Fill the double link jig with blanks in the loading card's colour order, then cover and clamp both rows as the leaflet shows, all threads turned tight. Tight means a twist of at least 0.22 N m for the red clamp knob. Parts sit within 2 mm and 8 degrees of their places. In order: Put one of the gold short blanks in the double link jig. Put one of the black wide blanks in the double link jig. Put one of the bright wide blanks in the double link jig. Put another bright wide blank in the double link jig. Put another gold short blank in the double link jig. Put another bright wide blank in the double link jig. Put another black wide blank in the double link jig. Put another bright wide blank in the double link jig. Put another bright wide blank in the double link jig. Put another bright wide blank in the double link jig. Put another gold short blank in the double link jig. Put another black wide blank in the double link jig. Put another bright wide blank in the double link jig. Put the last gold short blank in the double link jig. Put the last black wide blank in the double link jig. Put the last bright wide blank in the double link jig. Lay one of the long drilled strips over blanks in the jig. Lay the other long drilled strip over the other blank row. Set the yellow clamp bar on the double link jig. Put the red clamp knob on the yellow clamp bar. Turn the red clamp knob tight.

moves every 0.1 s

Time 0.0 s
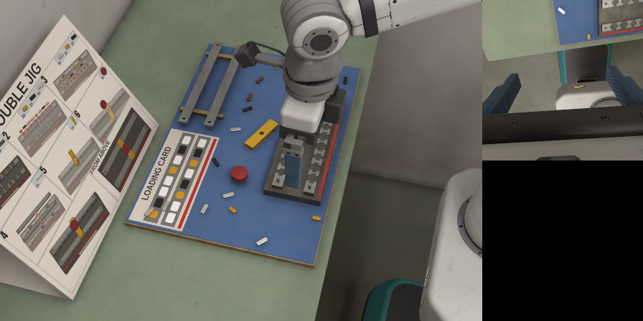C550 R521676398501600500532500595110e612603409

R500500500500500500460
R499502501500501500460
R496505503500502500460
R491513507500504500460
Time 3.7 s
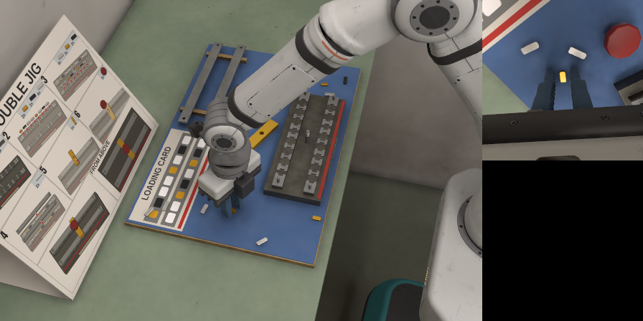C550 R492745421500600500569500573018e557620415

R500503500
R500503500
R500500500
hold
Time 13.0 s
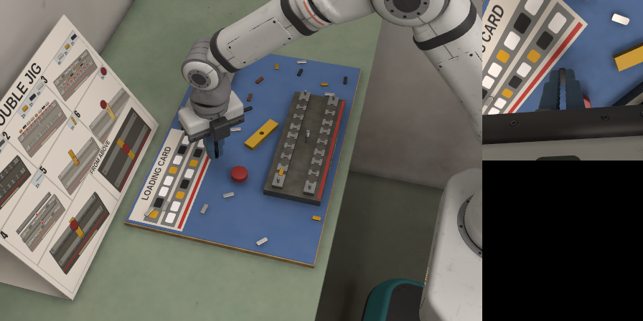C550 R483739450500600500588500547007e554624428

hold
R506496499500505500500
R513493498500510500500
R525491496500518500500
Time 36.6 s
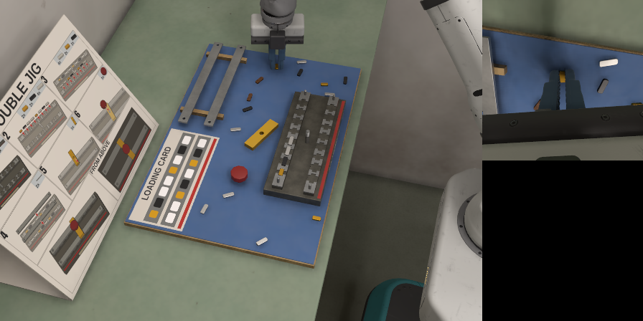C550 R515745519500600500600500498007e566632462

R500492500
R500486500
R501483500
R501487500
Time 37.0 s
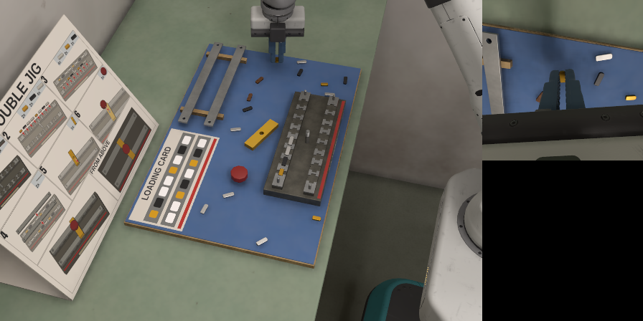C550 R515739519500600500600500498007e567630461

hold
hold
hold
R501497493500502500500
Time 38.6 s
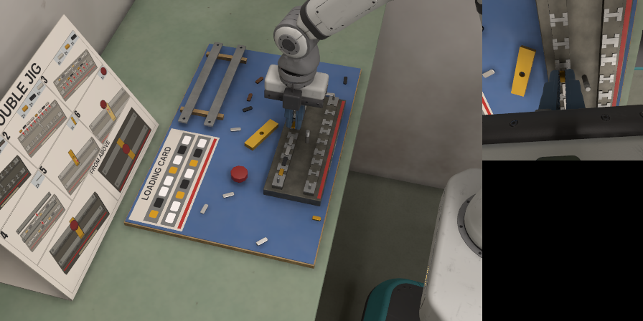C550 R522735465500600500596500473007e579611430

R500509497
R500508499
R500506500
R500503500
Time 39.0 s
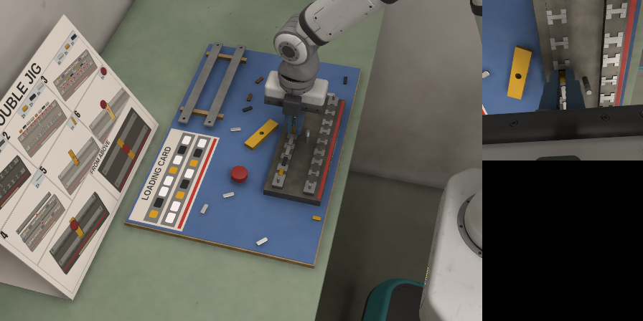C550 R522738464500600500596500473007e578612431

hold
R500501500
hold
R500501500
hold
R500501500500500500511
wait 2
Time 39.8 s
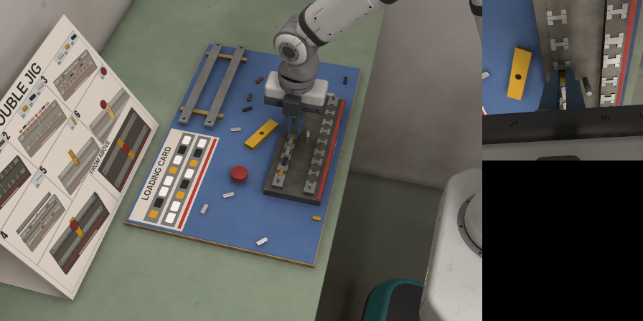C550 R522738464500600500596500473011e577612431

hold
R501500500
R501497500
R500493500500501500500
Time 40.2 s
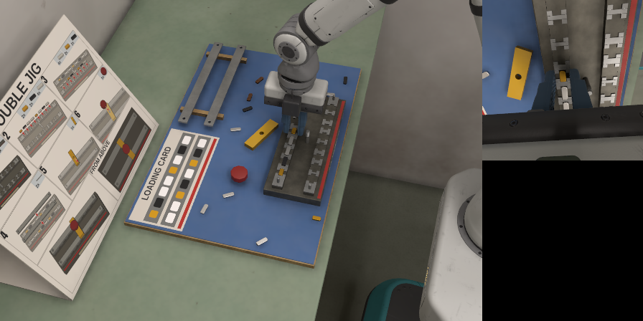C550 R522738464500600500596500473018e577612431

R497491501500505500500
R493492502500510500500
R487495504500518500500
R482498505500524500500
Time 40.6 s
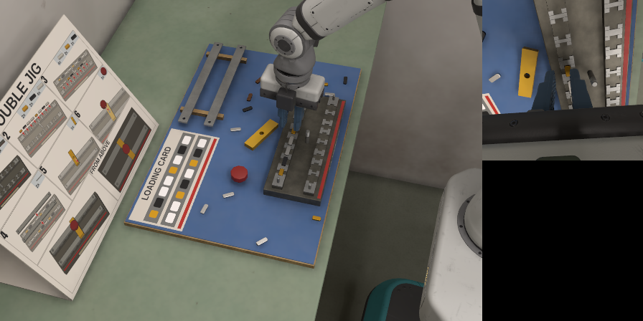C550 R519735465500600500592500460018e577612431

R476500506500528500500
R473500507500528500500
R472501507500528500500
R472502508500528501500
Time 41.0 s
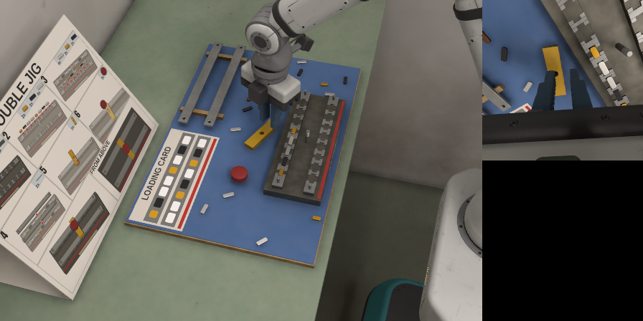C550 R509735468501600500569499428018e571616433

R471504508500528501500
R472504507500528500500
R475505506500528500500
R478504506500528501500
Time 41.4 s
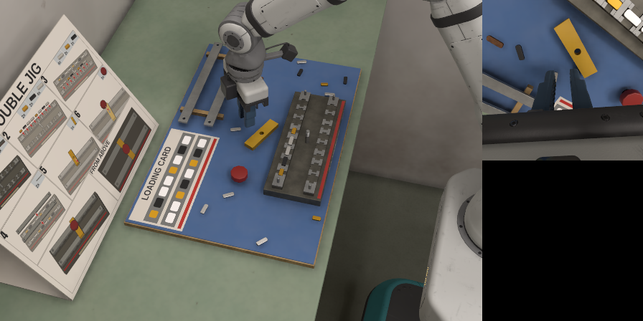C550 R497737471501600500535500406018e562621436

R484504505500522501500
R490504503500515500500
R496503501500507500500
hold
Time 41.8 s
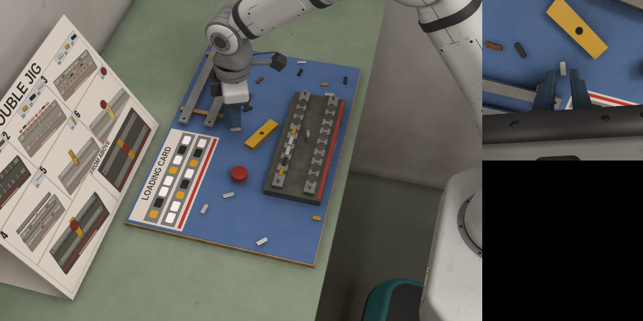C550 R493739472500600500512500401018e559624438

hold
hold
hold
R500508499500502500500
R500515499
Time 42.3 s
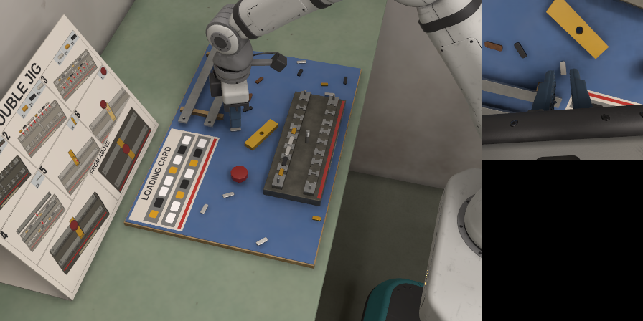C550 R493739472500600500511500401018e559624438

R500516499
R500511500
R501506500
R501504500
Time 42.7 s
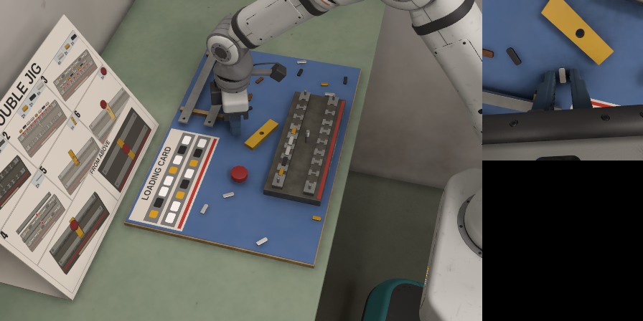C550 R493745472500600500510500401018e556626439

hold
hold
R500500500500501500482
hold
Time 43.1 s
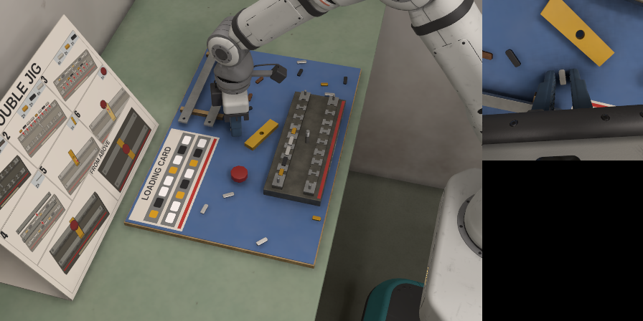C550 R493745472500600500509500400016e556626439

hold
hold
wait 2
R500499500
R500496500
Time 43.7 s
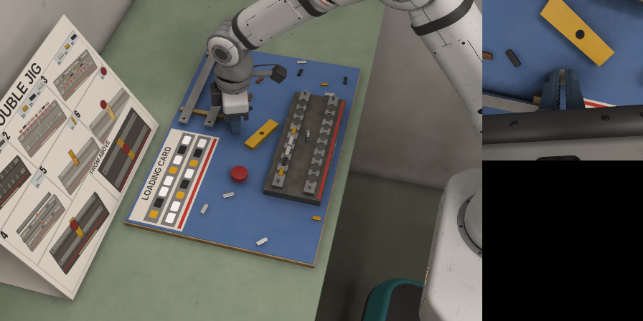C550 R493745472500600500509500400007e556626439

R500492500
R500486500
R500482500
R500486500
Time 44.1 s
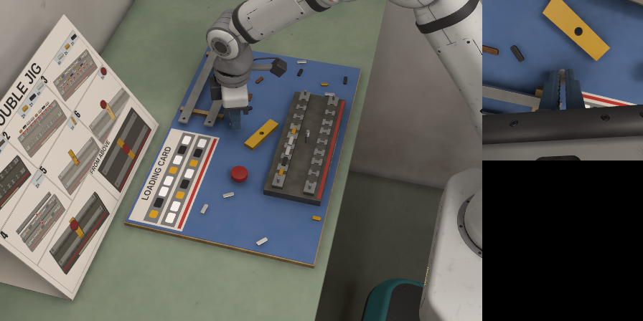C550 R493740472500600500509500400007e558624438

hold
hold
hold
R503498500501495500500
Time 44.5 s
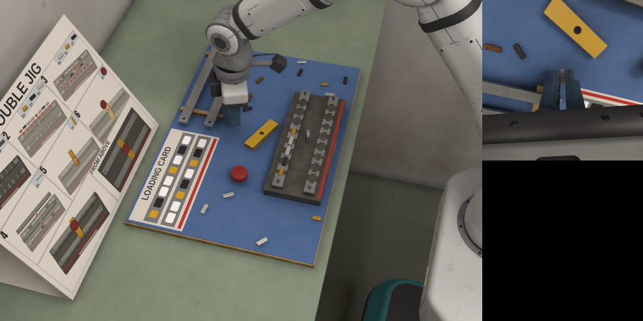C550 R493739472500600500509500400007e559624438

R507496499501489500500
R514494499500481500500
R521494499500475500500
R526494500500472500500
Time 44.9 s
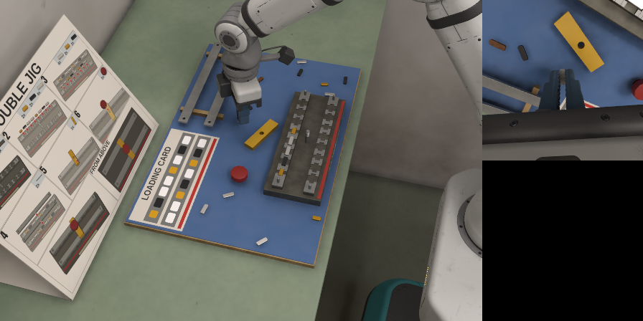C550 R498737472500600500533500406007e563621437

R529494499500471500500
R530495499500471500500
R530495499500472499500
R530496498500472499500
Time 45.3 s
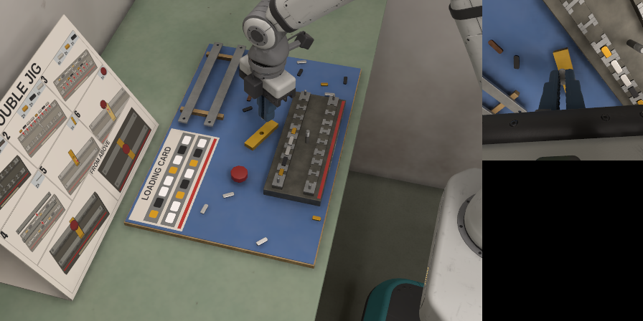C550 R510735471499600500568501427007e571616435

R530497499500471499500
R528499499500471500500
R523500499500472500500
R517502499500478499500
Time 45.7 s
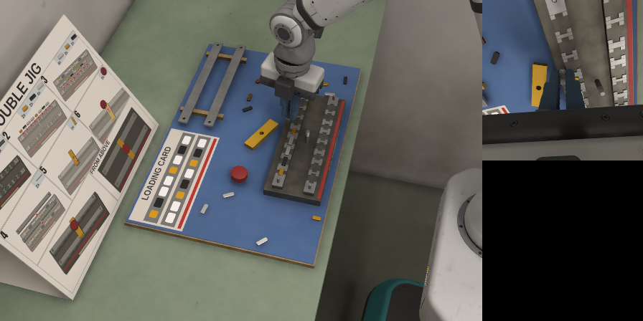C550 R521734471499600500592501460007e578612433

R510504500500485499500
R505507500500492500500
R502509500
R500508500
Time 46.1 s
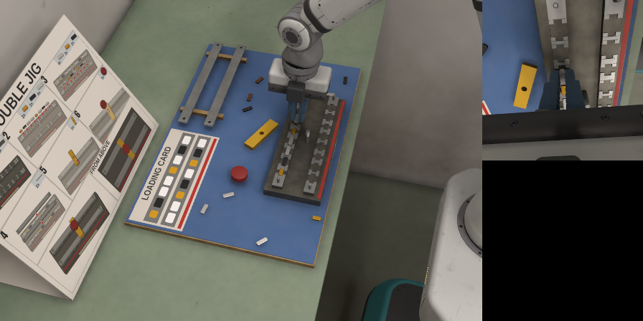C550 R524737471500600500596500474007e579612433

R500506500
R500503500
R500502500
hold
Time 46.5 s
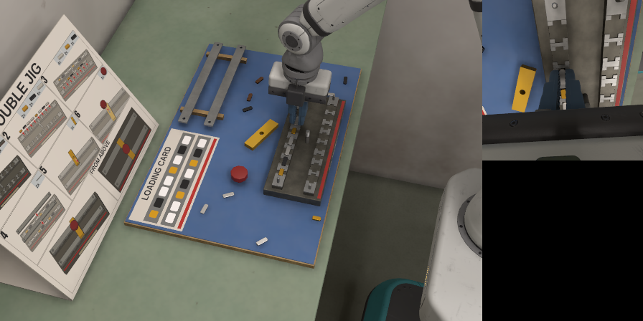C550 R524738471500600500596500473007e578613434

hold
R500501500500500500511
hold
hold
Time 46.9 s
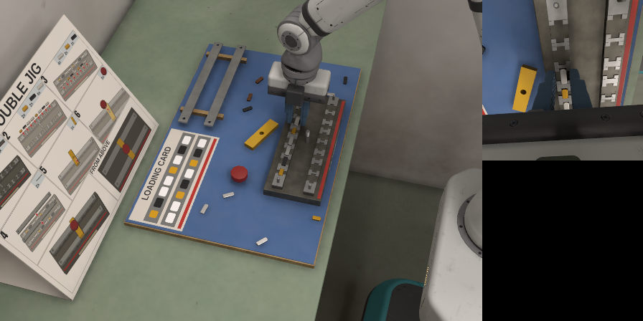C550 R524738471500600500596500474017e578613434

hold
R501499500
R500495500
R500491503
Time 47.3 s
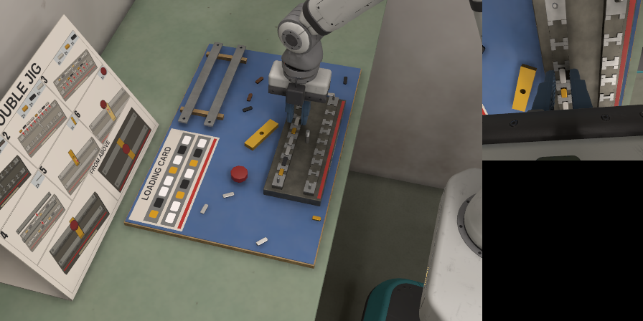C550 R524737471500600500596500473018e578613434

R501489508500501500500
R502489517500502500500
R503490528500503500500
R504492539500503500500
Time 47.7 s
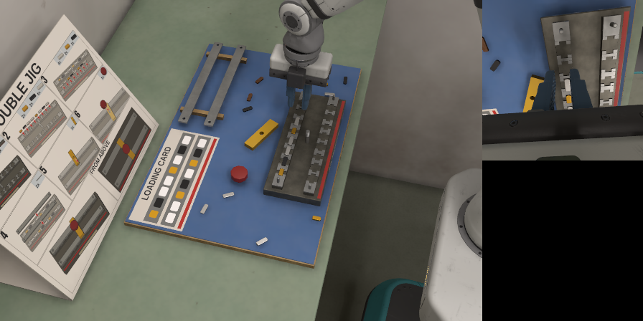C550 R525733479500600500596500471018e580612435

R505494547500503500500
R505497551500503500500
R505501552501504500500
R505506550501504500500
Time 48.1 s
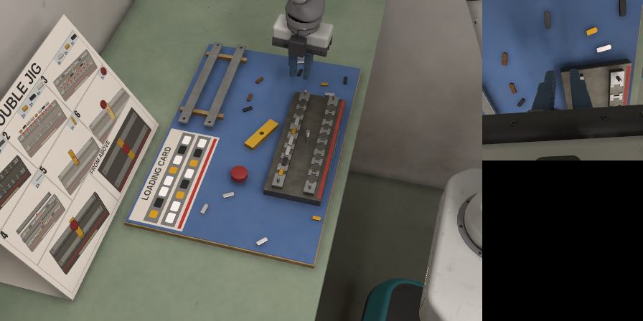C550 R526732500499600500594500466018e578616445

R505510544501503500500
R504513535500503500500
R502514523
R501511513
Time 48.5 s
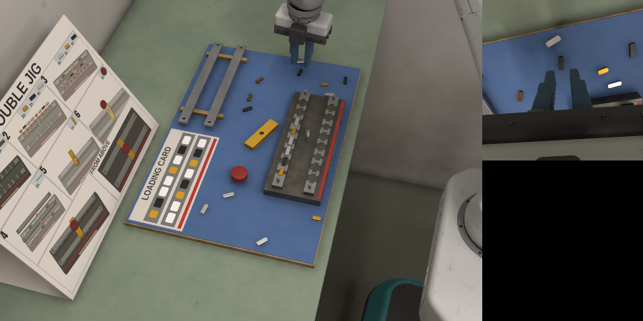C550 R528737512500600499593500463018e576622455

R500505505501501500500
hold
hold
hold
hold
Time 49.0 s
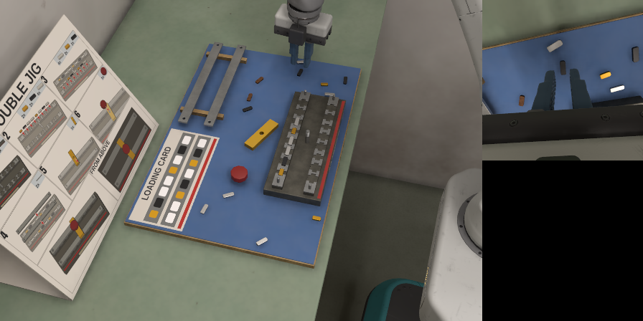C550 R528738514500600500592500462018e575623456

R501508499
R501516499500501500500
R500517500
R499511501
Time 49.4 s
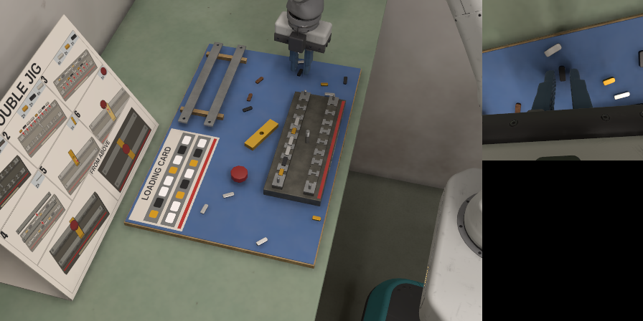C550 R528744514500600500592500461018e574625458

R500506500
hold
R500501500
R500500500500500500482
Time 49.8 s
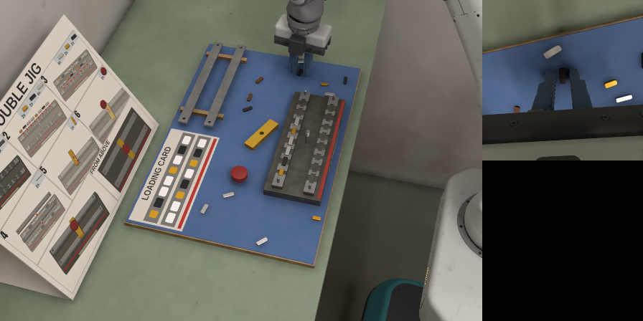C550 R528745514500600500592500461018e573626459

hold
hold
hold
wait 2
R500499500
